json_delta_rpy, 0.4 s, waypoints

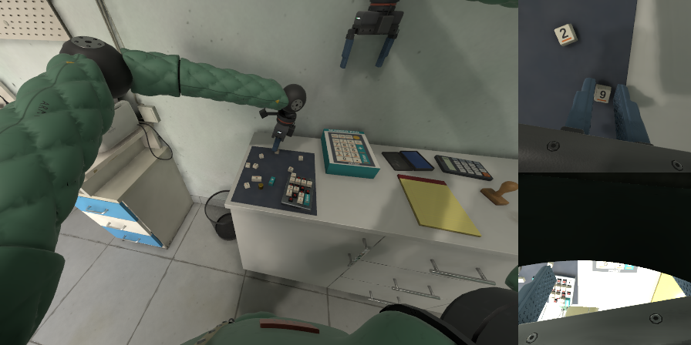R 741 -406 326, 0 0 -100, 0 -100 0, 110. L 724 -145 34, 9 19 -98, 90 -43 0, 21. Camera 143 -14 465, 71 -7 -70, -11 -99 0

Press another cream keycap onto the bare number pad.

{"right": {"position": {"x": 0.5, "y": 0.0, "z": -0.4}, "rotation": {"roll": 0.0, "pitch": 0.1, "yaw": 0.0}}, "left": {"position": {"x": -0.3, "y": -0.2, "z": -9.0}, "rotation": {"roll": 0.1, "pitch": 0.0, "yaw": 0.0}, "grip": 0.10}}
